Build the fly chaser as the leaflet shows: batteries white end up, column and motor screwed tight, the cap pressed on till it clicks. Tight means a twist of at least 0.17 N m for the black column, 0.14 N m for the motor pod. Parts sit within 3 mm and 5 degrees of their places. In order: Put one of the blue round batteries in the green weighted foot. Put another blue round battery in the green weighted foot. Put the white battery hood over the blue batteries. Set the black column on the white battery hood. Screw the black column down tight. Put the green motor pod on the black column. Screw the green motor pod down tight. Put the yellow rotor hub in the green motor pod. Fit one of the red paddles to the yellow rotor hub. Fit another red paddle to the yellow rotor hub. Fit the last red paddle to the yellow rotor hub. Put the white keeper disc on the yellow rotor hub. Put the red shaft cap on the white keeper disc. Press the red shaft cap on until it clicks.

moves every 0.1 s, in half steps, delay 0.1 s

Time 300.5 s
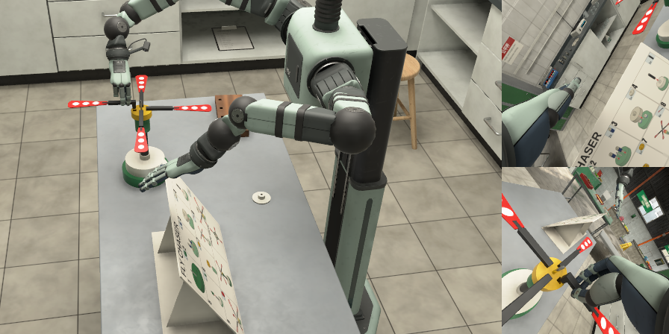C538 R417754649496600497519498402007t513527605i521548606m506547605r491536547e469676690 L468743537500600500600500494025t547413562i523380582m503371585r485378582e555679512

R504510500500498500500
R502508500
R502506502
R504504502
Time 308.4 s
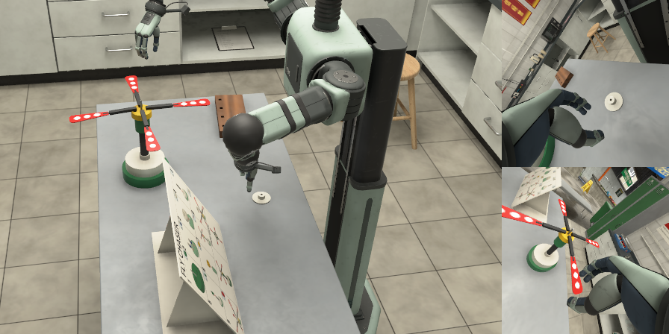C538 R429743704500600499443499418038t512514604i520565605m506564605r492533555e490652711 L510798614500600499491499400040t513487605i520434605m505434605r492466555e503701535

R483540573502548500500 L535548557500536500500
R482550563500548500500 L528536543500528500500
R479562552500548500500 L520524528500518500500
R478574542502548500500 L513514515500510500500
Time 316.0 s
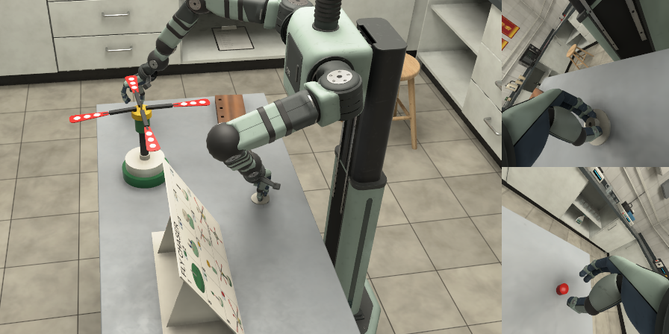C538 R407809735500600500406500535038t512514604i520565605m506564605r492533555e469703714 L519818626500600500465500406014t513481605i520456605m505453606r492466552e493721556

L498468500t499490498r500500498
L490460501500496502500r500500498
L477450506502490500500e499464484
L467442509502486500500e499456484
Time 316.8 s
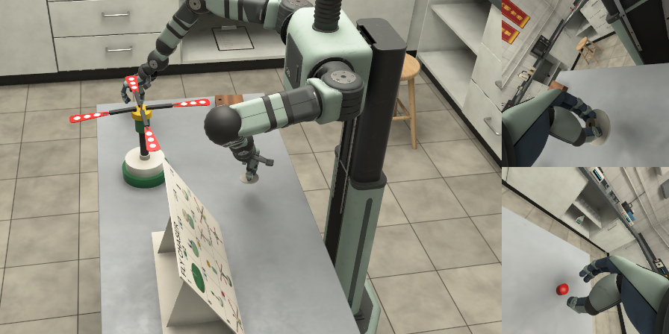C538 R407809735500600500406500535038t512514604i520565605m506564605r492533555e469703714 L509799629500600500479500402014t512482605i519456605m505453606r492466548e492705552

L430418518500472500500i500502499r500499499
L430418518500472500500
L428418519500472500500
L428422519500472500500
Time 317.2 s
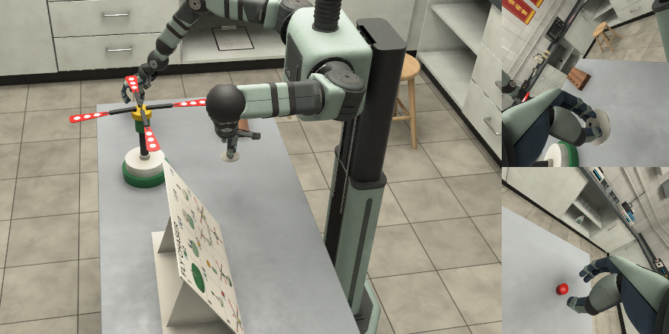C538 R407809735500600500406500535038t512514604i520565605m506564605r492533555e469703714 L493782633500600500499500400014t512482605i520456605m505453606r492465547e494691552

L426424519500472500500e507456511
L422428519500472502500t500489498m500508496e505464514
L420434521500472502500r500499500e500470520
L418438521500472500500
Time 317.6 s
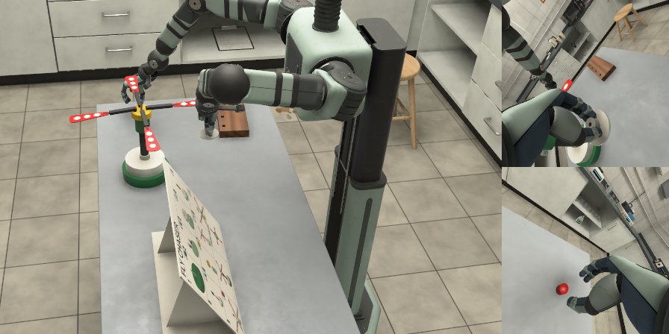C538 R407809735500600500406500535038t512514604i520565605m506564605r492533555e469703714 L477766637500600500519500402014t512481605i520456605m505453606r492464547e495681555

L414440522500472500500t501488498
L411446524502472500500m499509496
L407450524502472502500
L407454524500474502500t501487497
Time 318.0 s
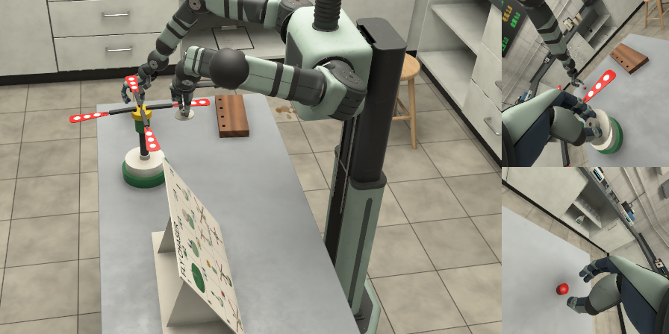C538 R407809735500600500406500535038t512514604i520565605m506564605r492533555e469703714 L461755641500600500536499407014t512482605i520456605m506453606r492464547e494675562

L407456524500474502500m498509495
L414460522500474500500t501486497i499503500m498510495
L430470518500478500500i499503499
L444480515500482502500t500487497
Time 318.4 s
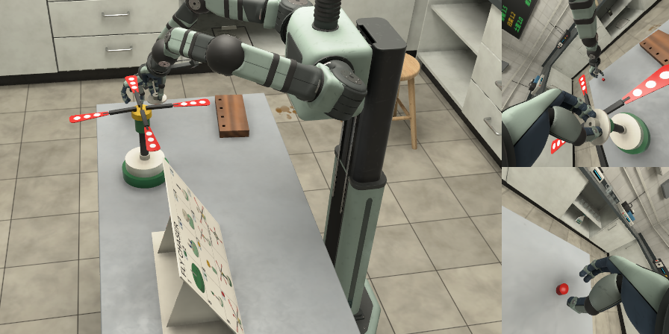C538 R407809735500600500406500535038t512514604i520565605m506564605r492533555e469702714 L439745647500600500555500417014t513481605i520455605m505454606r492464547e493674574

L465496507500488502500
L480506502
L492514499502498500500
L500516500
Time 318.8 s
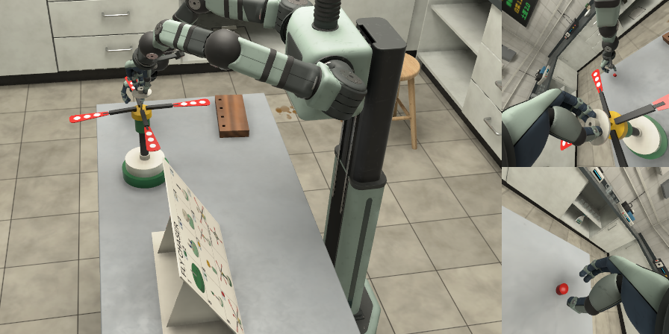C538 R407809735500600500406500535038t512514604i520565605m506564605r492533555e469702714 L429744650500600499563500422014t513481605i520456605m504454606r492464547e491675581

L502512498
L504506498
L504502498
Lt499487497m500510494
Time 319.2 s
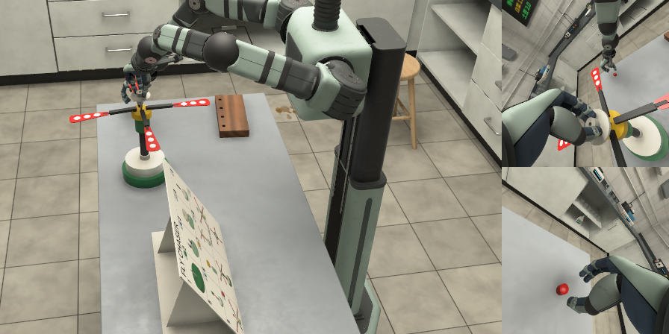C538 R407809735500600500406500535038t512514604i520565605m506564605r492533555e469702714 L429746650500600500563500422014t513481605i520456605m504454606r492464547e491677581

hold
hold
hold
hold
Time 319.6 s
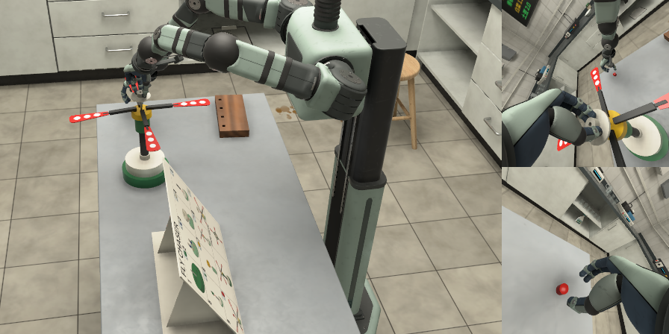C538 R407809735500600500406500535038t512514604i520565605m506564605r492533555e469702714 L429747650500600500563500422014t513481605i520456605m504454606r492464547e491677581

hold
L504496498
Lt498487497m500510495
hold
hold
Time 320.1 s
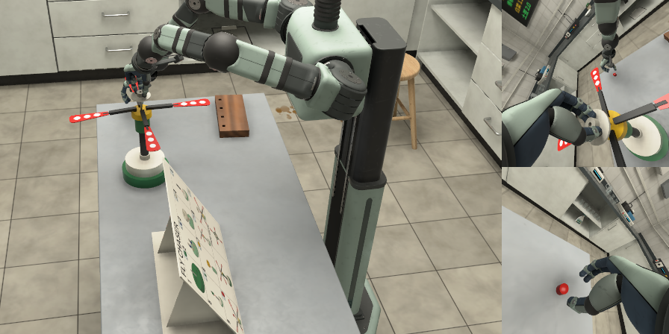C538 R407809735500600500406500535038t512514604i520565605m506564605r492533555e469702714 L429746650500600500563500422014t513481605i520456605m505454606r492464547e491677581

hold
hold
hold
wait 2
L504502500
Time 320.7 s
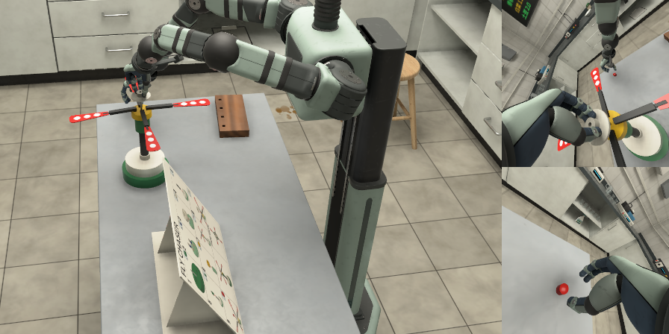C538 R407809735500600500406500535038t512514604i520565605m506564605r492533555e469702714 L429746650500600500563500422014t512481605i520456605m505453606r492464547e491677581

L502506502498500502500
L501512506
L501516510498500504500e494518518
L501518510e492522517
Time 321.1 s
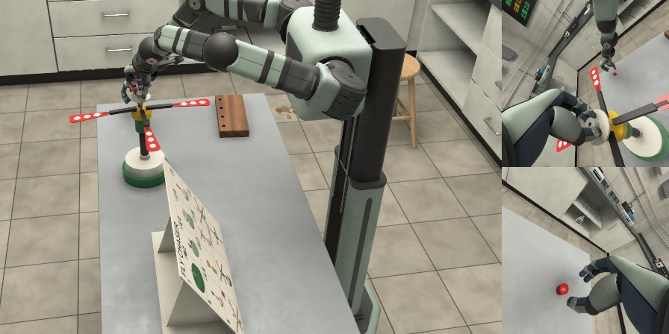C538 R407809735500600500406500535038t512514604i520565605m506564605r492533555e469702714 L429748651499600499563500422014t512481605i520456605m505453606r492464547e490678583

L501516506e495518514
L502512502e495514510
L502510498
L504508498
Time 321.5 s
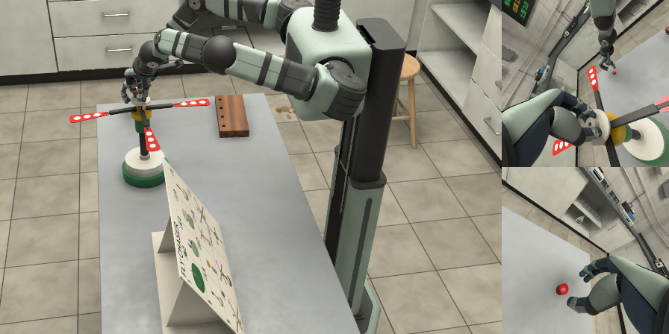C538 R407809735500600500406500535038t512514604i520565605m506564605r492533555e469702714 L428752652498600498563500422014t512481605i520456605m505453606r492464547e490681584

L504506498
hold
hold
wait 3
L502502496
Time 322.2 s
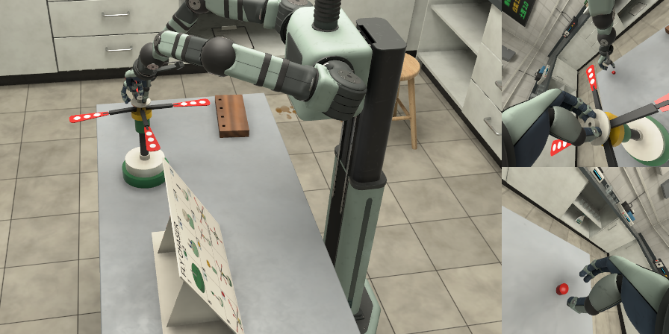C538 R407809735500600500406500535038t512514604i520565605m506564605r492533555e469702714 L428753653498600499563500422014t512481605i520456605m505453606r492464547e489681584

L502504496
L502510498
L504516498
L504518498
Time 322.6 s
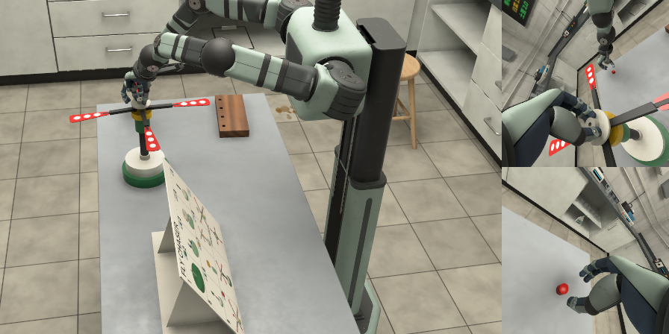C538 R407809735500600500406500535038t512514604i520565605m506564605r492533555e469702714 L428755653498600499563500422014t512481605i520456605m505453606r492464547e489682584

L502514498
L502508498t500486497
hold
L504502496
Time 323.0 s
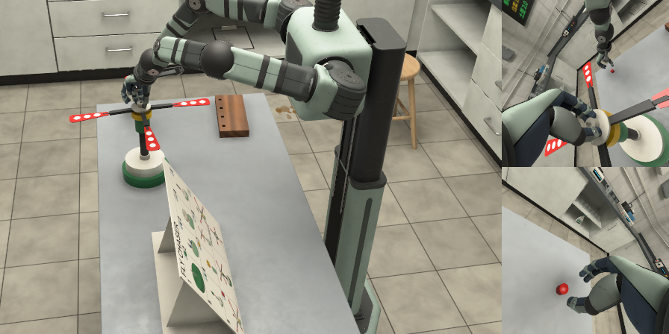C538 R407809735500600500406500535038t512514604i520565605m506564605r492533555e469702714 L428757653498600499563500422014t512481605i520456605m505454606r492464547e489684585

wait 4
Lt500493499i500501500m500505498
Lt501500500i500501500m500501500
Lt500501500i500499500m500499500
hold
Lt500501500i500498500m500499500
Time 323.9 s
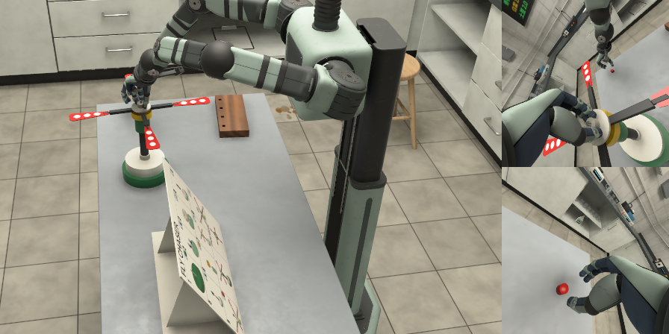C538 R407809735500600500406500535038t512514604i520565605m506564605r492533555e469702714 L428757652498600499563500422016t512483605i520455605m505453606r492464547e489684584

Li500498500m500498500
Lt500505500i500494500m500494500
Lt500508499i500487500m500486499r500501504
Lt500510499i500485500m500481498r500502505
Lt500508499m500483498r500502506
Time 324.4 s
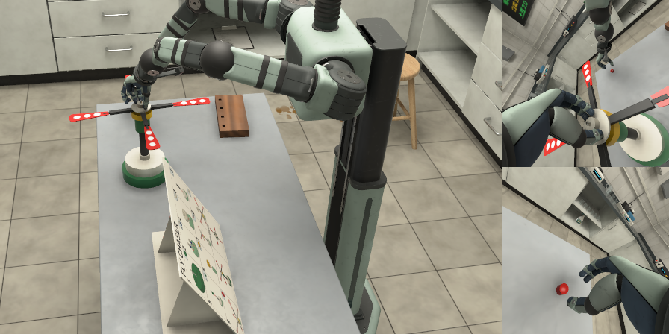C538 R407809735500600500406500535038t512514604i520565605m506564605r492533555e469702714 L428757652498600499563500422029t512487604i520447605m505444605r492464549e489684584

Li500491501m500494500r500501504
L502498498t501497500r500501504
Lt500493500i500499500m500503501
Lt500493501m500504501
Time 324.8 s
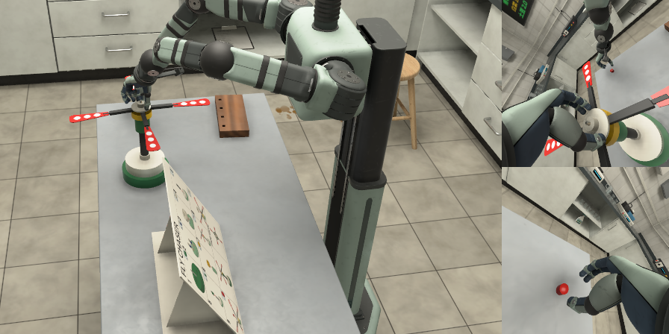C538 R407809735500600500406500535038t512514604i520565605m506564605r492533555e469702714 L428758652498600499563500422044t512491604i520436606m505434605r492466555e489684584

Lt500496500i500502499m500500501
R504498498 Lt501492500i500504500m500501500r500500499
Lt501488499i499505500m500503499r500500497
Lt501487499i499505500
hold
